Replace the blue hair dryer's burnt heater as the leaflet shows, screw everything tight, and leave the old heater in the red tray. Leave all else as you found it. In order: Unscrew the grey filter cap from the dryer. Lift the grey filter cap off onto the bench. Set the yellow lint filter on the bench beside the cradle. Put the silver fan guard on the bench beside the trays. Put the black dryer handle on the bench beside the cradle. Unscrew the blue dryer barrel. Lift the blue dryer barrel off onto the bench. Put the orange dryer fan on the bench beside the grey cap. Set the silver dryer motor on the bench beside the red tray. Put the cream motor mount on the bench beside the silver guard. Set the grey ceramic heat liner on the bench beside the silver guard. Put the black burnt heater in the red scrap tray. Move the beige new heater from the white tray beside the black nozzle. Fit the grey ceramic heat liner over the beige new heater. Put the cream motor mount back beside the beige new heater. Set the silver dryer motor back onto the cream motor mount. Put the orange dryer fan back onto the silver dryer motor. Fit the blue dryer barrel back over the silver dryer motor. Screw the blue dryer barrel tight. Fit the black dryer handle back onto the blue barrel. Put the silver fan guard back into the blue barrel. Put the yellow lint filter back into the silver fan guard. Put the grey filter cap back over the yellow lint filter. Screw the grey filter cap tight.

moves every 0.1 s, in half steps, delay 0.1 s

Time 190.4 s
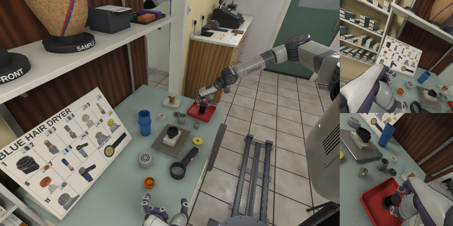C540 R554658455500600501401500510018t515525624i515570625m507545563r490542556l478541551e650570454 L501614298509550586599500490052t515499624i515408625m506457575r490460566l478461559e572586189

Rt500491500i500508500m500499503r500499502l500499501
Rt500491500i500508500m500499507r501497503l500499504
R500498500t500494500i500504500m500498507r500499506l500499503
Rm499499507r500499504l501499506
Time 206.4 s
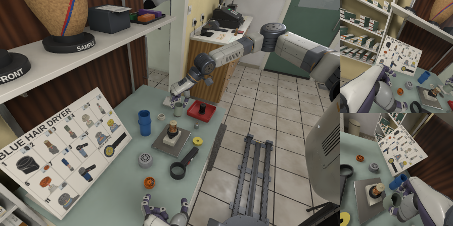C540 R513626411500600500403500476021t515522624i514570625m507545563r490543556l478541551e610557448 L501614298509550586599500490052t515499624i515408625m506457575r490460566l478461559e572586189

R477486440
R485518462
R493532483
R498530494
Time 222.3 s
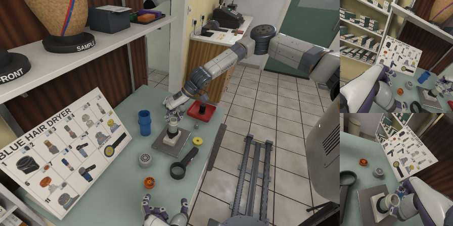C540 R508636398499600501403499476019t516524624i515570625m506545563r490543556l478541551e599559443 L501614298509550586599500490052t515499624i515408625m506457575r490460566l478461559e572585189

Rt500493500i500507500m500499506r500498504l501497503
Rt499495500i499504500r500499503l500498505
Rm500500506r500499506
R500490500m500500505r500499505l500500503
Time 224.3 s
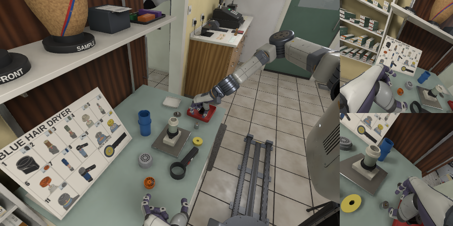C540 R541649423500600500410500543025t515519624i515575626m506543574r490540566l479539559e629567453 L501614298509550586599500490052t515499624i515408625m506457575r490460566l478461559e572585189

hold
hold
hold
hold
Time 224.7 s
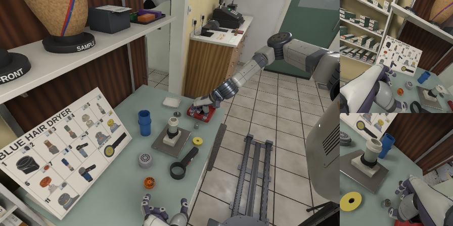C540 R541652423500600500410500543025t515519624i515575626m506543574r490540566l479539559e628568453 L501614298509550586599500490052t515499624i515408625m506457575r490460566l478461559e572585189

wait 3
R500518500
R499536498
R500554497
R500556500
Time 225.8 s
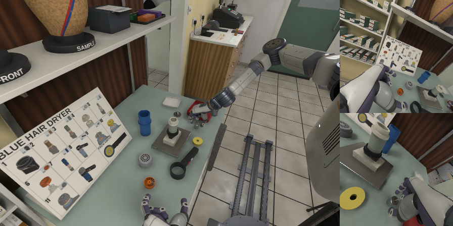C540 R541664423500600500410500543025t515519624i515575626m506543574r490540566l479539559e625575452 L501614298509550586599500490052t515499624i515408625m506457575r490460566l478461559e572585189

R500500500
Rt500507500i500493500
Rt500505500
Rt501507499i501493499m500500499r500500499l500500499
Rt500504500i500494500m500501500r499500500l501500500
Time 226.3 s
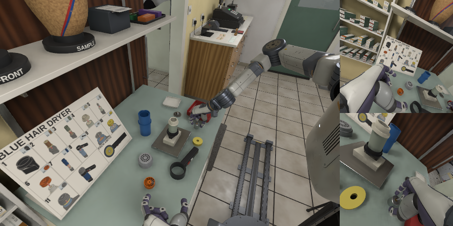C540 R541665423500600500410500543019t515523625i515571626m506543574r490540566l479539559e625576452 L501614298509550586599500490052t515499624i515408625m506457575r490460566l478461559e572585189

Rt500504500i500494500l500500501
Rm500500501l500500501
Rt500501499i500497499
Rt501508498i502492497m500500499r501500498l500500499
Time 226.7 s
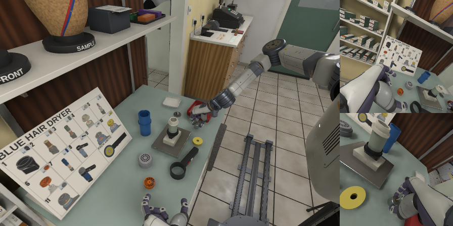C540 R541665423500600500410500543014t515526625i515566626m507544574r489540566l479539560e625576452 L501614298509550586599500490052t515499624i515408625m506457575r490460566l478461559e572585189

Rt501515496i502486495m500500497r501500497l501500497
Rt502518495i503484495
Rm500500497r500500497l501501497
Rm500500497r500500497l501501497
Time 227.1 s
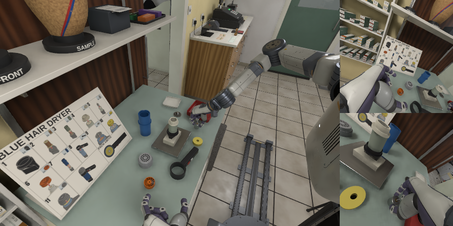C540 R541665423500600500410500543012t515527624i515564625m507544572r490540564l479539558e625576452 L501614298509550586599500490052t515499624i515408625m506457575r490460566l478461559e572585189

Rm500500497
Rm500500497r500500497l500500498
hold
Rm500500497r500500497l500500498
R500490500
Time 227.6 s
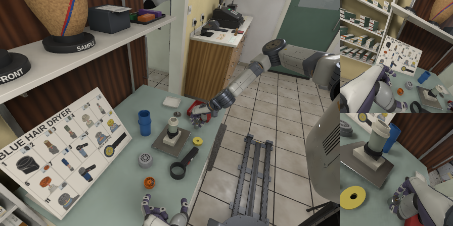C540 R541665423500600500410500543011t515528624i516564625m507544568r491540560l479540554e625576452 L501614298509550586599500490052t515499624i515408625m506457575r490460566l478461559e572585189

R497470500m500500497r499501498l500501498e498482501
R487444492e495466503
R472422481m500501497
R458410468r500501499l500501499
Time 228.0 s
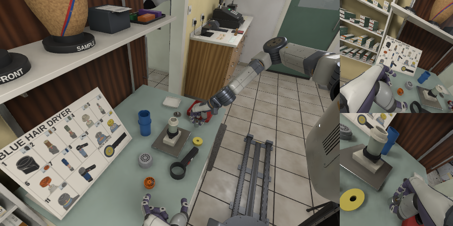C540 R541660423500600500410500543011t515528624i516564625m507544565r490541557l479541552e625572452 L501614298509550586599500490052t515499624i515408625m506457575r490460566l478461559e572585189

R448404461
R442404456
R438406453r500502499e437456483
R435412453e432454477 Le500500500
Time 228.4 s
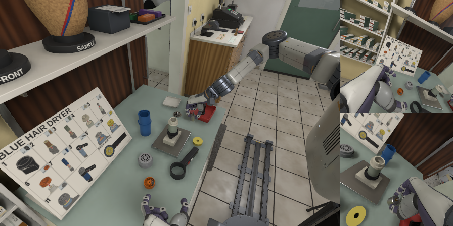C540 R531643416500600500410500543012t515528624i516564625m507545563r490541557l478541551e618565451 L501614298509550586599500490052t515499624i515408625m506457575r490460566l478461559e572585189

R430416449e429458472
R429426448e427462466
R426434447
R435460453
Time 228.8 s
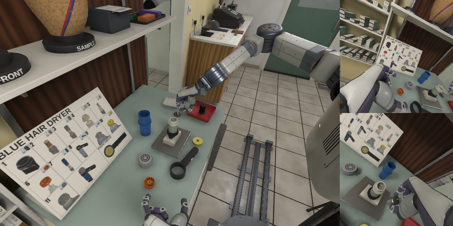C540 R518626406500600499410500543012t515528624i516564625m507545563r490543556l478542551e605557446 L501614298509550586599500490052t515499624i515408625m506457575r490460566l478461559e572585189

R449494463
R469522478t503516496i501484495
R486530490
R496522498
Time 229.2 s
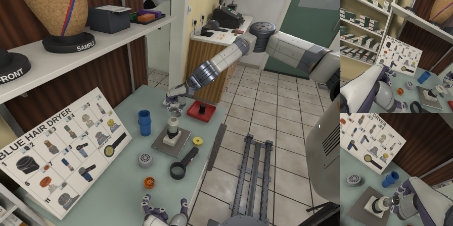C540 R508623398500600500410500543012t515528624i516564625m507545563r490543556l478542551e594556440 L501614298509550586599500490052t515499624i515408625m506457575r490460566l478461559e572586189

R503512500
hold
hold
R500500500
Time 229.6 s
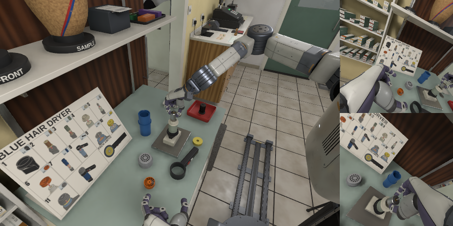C540 R508626398500600499410500543012t517528624i515564625m507545563r490543556l478542551e593558439 L501614298509550586599500490052t515499624i515408625m506457575r490460566l478461559e572586189

hold
hold
Rt500515496
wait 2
R500500500
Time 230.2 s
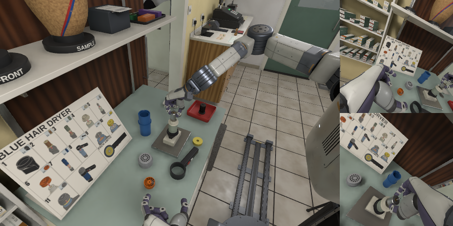C540 R508626398500600500410500543012t516528624i515564625m507545563r490543556l478542551e593558439 L501614298509550586599500490052t515499624i515408625m506457575r490460566l478461559e572586189

R500502500
R502506499
R502508499
R502510499
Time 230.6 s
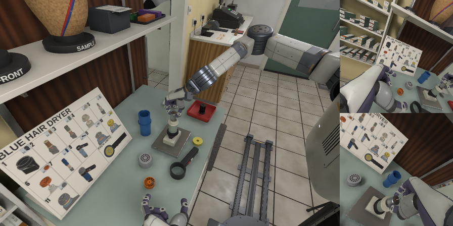C540 R508627398500600500410500543012t516528624i515564625m507545563r490543556l478542551e593558439 L501614298509550586599500490052t515499624i515408625m506457575r490460566l478461559e572586189

R500510500
R500512500
R500512500
R500512500
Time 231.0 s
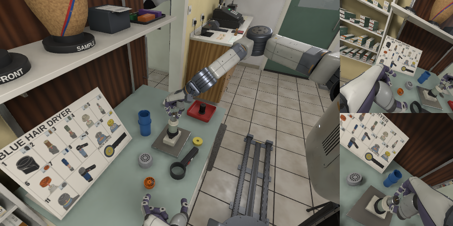C540 R508629398500600500410500543012t516528624i515564625m507545563r490543556l478542551e593559439 L501614298509550586599500490052t515499624i515408625m506457575r490460566l478461559e572586189

R500512500
R500510500
R500508500
R500504500
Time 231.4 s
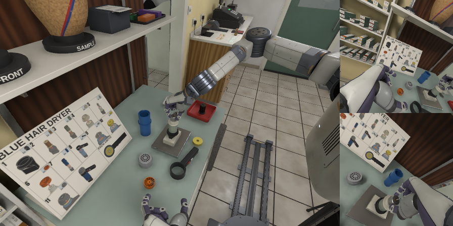C540 R508631398500600500410500543012t516528624i515564625m507545563r490543556l478542551e593561439 L501614298509550586599500490052t515499624i515408625m506457575r490460566l478461559e572586189

Rt500516495
hold
hold
R500502500t500508498i501492498
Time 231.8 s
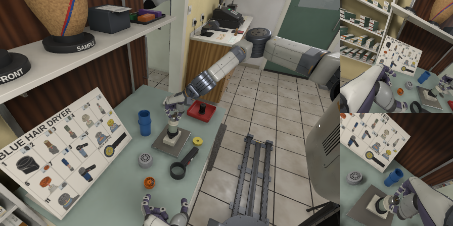C540 R508632398500600500410500543011t515528624i515564625m507545563r490543556l478542551e593561439 L501614298509550586599500490052t515499624i515408625m506457575r490460566l478461559e572586189

Rt501500500i500499500
R500500500t501498500i500502500
Rt501496500i500504500
Rt500493500i500508500m500500502r500499502l500499501
Rt499493500i500508500m500499507r500497503l501497503
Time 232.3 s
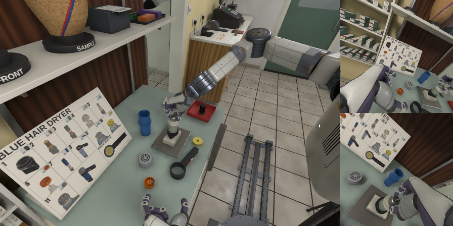C540 R508632398500600500410500543016t516525624i515567625m507545563r490543556l478542551e593561439 L501614298509550586599500490052t515499624i515408625m506457575r490460566l478461559e572586189

Rt499496500i500505500m500499508r500499505l500498505
Rm500499507r500499503l500499503
Rm499500505r500500502l500500502
Rr500501504l500501503
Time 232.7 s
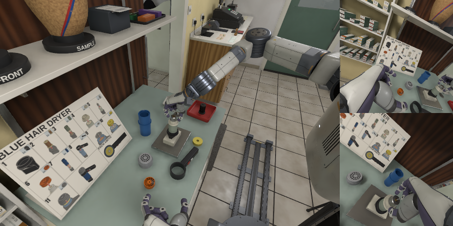C540 R508632398500600500410500543024t515519624i515574625m507543571r490541561l478539555e593561439 L501614298509550586599500490052t515499624i515408625m506457575r490460566l478461559e572586189

R500490500m500500502r500500504
R500472500e499480498
R500454500m500500501l501500501e503470500
R500444500r500499501e506464501
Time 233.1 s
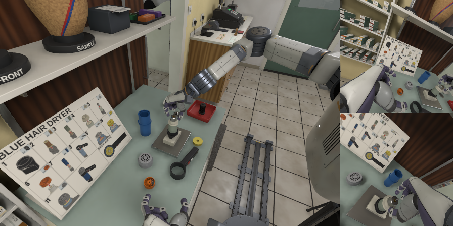C540 R508629398500600500410500543024t515519624i515574625m506543574r490541564l478540558e593560439 L501614298509550586599500490052t515499624i515408625m506457575r490460566l478461559e572585189

R497456490502498499500t500491500i500509500r500499501
R489476474502492499500l500499501
R478506452500484500500r500500501
R470530430499476498500
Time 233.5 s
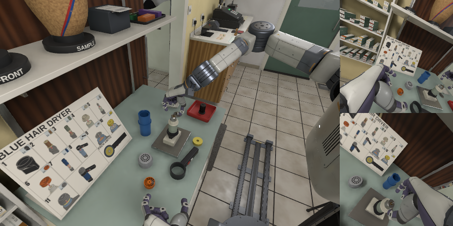C540 R507621395500600500408500540035t515512624i515582625m506543574r490540566l479539559e593555439 L501614298509550586599500490052t515499624i515408625m506457575r490460566l478461559e572586189

R467544418500472500500
R463550413500470500500e448530458
R463554413500470500500e447532452
R465558412500470500500e449530448
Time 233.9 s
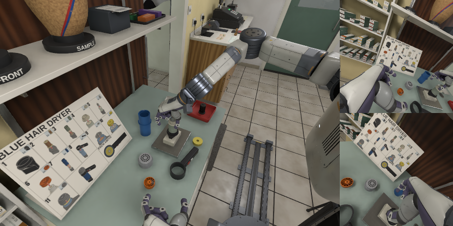C540 R500630380501600500403501523038t515511624i515583625m506543574r490540566l478539559e584560432 L501614298509550586599500490052t515499624i515408625m506457575r490460566l478461559e572586189

R466558414498470501500e454536449
R466558417500470503500e457540447
R466560417500472500500e458542441
R466560417500472500500e459542436
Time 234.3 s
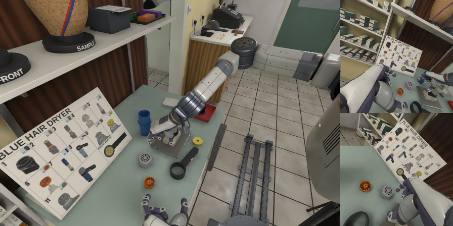C540 R494641363500600500400500503038t515511624i515583625m506543574r490540566l478539559e574566422 L501614298509550586599500490052t515499624i515408625m506457575r490460566l478461559e572585189

R466560417500472500500e463542433
R466562417500472503500e465542429
R470560426500474503500e469540431
R476552438498480501500
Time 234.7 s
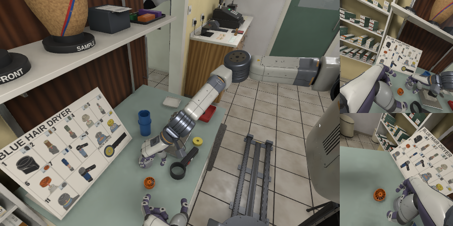C540 R487653347501600500401501484038t515511624i515583625m506543574r490540566l478539559e567574408 L501614298509550586599500490052t515499624i515408625m506457575r490460566l478461559e572585189

R484540460500486500500
R493530480
R497520495e504524492
hold
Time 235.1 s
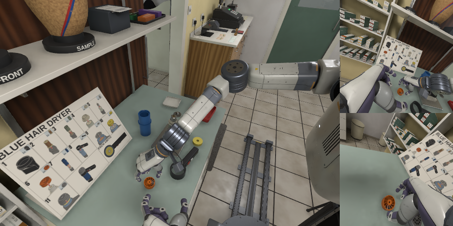C540 R484660340501600500403501476038t515511624i515583625m506543574r490540566l478539559e563580399 L501614298509550586599500490052t515499624i515408625m506457575r490460566l478461559e572585189

hold
hold
hold
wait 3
R502518499
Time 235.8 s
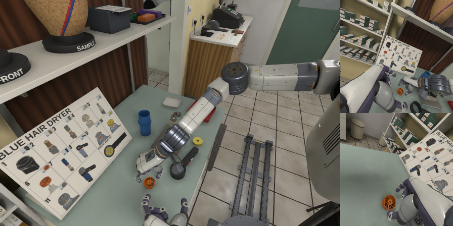C540 R484661340500600500403500476038t515511624i515583625m506543574r490540566l478539559e564582399 L501614298509550586599500490052t515499624i515408625m506457575r490460566l478461559e572585189

R503536498498500501500e505530494
R503542498e510544493
R500532500e511540495
R500520503
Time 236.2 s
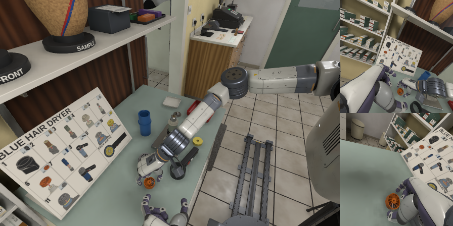C540 R485667340500600500403500476038t515511624i515583625m506543574r490540566l478539559e565587398 L501614298509550586599500490052t515499624i515408625m506457575r490460566l478461559e572585189

hold
R500502500
Rt500507500i500494500
Rt500513500i500488500
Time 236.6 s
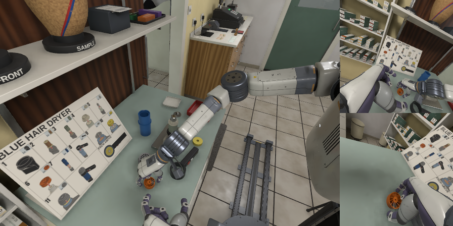C540 R485669340500600500403500476038t515511624i515583625m506543574r490540566l478539559e566590398 L501614298509550586599500490052t515499624i515408625m506457575r490460566l478461559e572585189

Rt500508500i500492500
Rt500505500m500500499r500500499
Rt501509498i501491498m500500497r500500497l501501498
Rt501516497i502484497
Rm500500497r500500497l501501497
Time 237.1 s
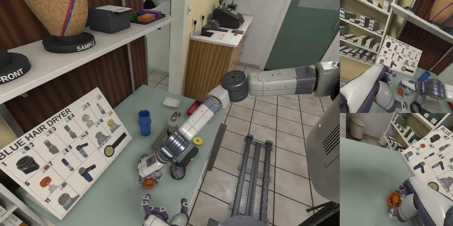C540 R485669340500600500403500476025t515520624i515575625m506543573r490540565l479539559e566590398 L501614298509550586599500490052t515499624i515408625m506457575r490460566l478461559e572585189

Rt501517497i502483497m500500497r500500497
Rm500500497l500500498
Rm500500497r500500497l500500498
Rm500500497r500500497l500500498
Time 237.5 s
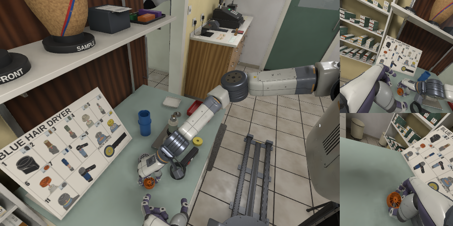C540 R485669340500600500403500476023t515521624i515574625m506544569r490540561l479540556e566590398 L501614298509550586599500490052t515499624i515408625m506457575r490460566l478461559e572585189

hold
R501490502m500500497r500501497l500501498
R503476505
R505454518
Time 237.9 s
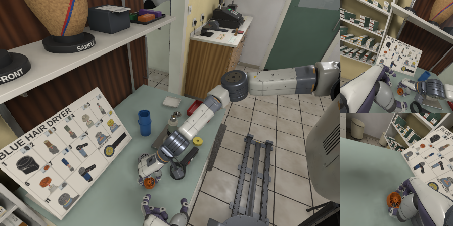C540 R485668340500600500403500476023t515521624i515574625m506544565r491541558l479541553e566590398 L501614298509550586599500490052t515499624i515408625m506457575r490460566l478461559e572585189

R515436538m500501498r499501499l500501498
R522422558
R530418570e528440581
R530418574r500501499e534440579
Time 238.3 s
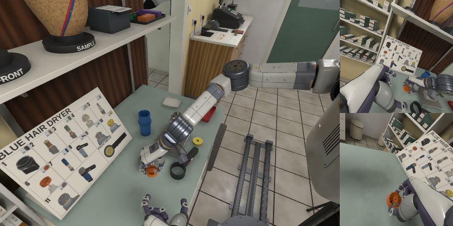C540 R488655348500600500403499476023t515521624i515574625m506545563r490542557l478542551e568583407 L501614298509550586599500490052t515499624i515408625m506457575r490460566l478461559e572585189

R531418576e540436577
R533422577
R532420580
R533424582
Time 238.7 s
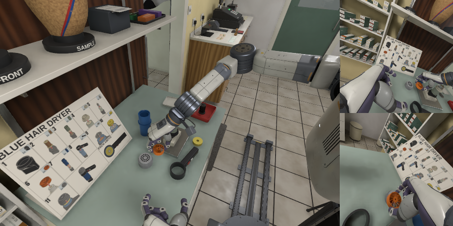C540 R494640363499600500403499476023t515521624i515574625m506545563r490542556l478542551e575572422 L501614298509550586599500490052t515499624i515408625m506457575r490460566l478461559e572585189

R533426582
R534428583
R534428586e563456551
R535436588e569458549
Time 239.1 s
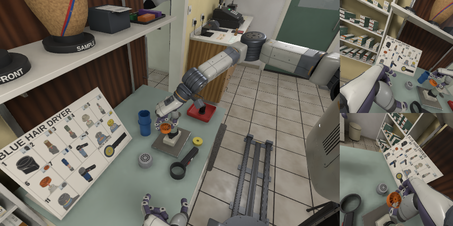C540 R500625379499600500403499476023t515521624i515574625m506545563r490542556l478542551e587563435 L501614298509550586599500490052t515499624i515408625m506457575r490460566l478461559e572585189

R536442589
R532466580
R524492562
R515516538
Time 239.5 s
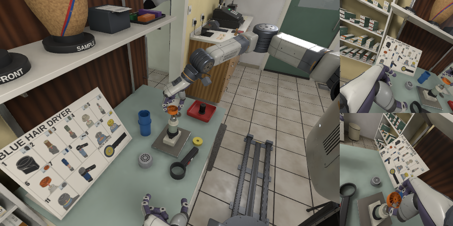C540 R507616395499600500403499476023t515521624i515574625m506545563r490542556l478542551e600557443 L501614298509550586599500490052t515499624i515408625m506457575r490460566l478461559e572585189

R505526518
R501524504
R500514500
hold
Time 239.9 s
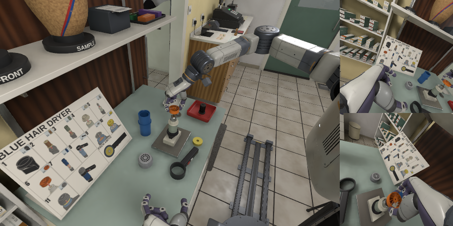C540 R508620398500600499403500476023t515521624i515574625m506545563r490542556l478542551e603560445 L501614298509550586599500490052t515499624i515408625m506457575r490460566l478461559e572585189

hold
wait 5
R500502500
R499506498
R499510498
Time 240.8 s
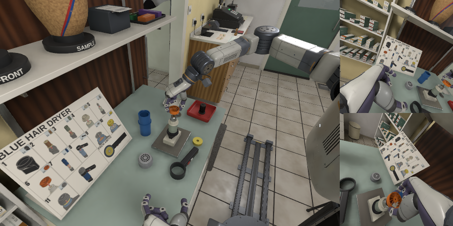C540 R508620398500600500403500476023t515521624i515574625m506545563r490542556l478542551e603560445 L501614298509550586599500490052t515499624i515408625m506457575r490460566l478461559e572585189

R500510500
R500512500
R500512500
R500514500
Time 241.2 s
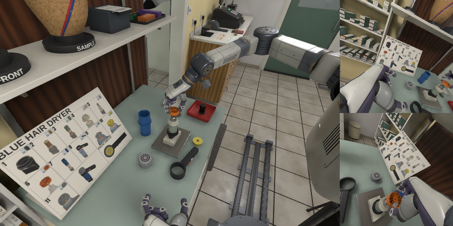C540 R508622398500600500403500476023t515521624i515574625m506545563r490542556l478542551e603561445 L501614298509550586599500490052t515499624i515408625m506457575r490460566l478461559e572585189

R500512500
R500512500
R500512500
R500512500
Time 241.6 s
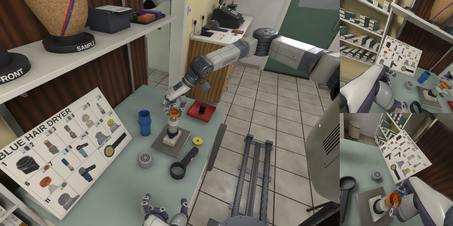C540 R508625398500600500403500476023t515521624i515574625m506545563r490542556l478542551e603562445 L501614298509550586599500490052t515499624i515408625m506457575r490460566l478461559e572585189

R500510500
R500508500
hold
hold
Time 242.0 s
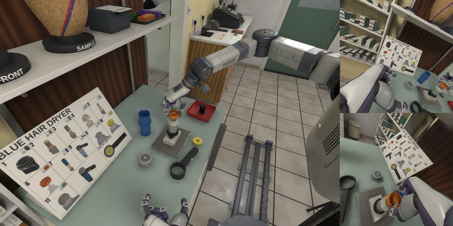C540 R508627398500600500403500476023t515521624i515574625m506545563r490542556l478542551e602563445 L501614298509550586599500490052t515499624i515408625m506457575r490460566l478461559e572585189

hold
Rt501509499i501491499
Rt501500500i500499500
R500500500t500498500i500502500
Rt500496500i500504500
Rt500492500i500508500m500499503r500499502l500499501
Rt500492500m500500506r500497503l501497503
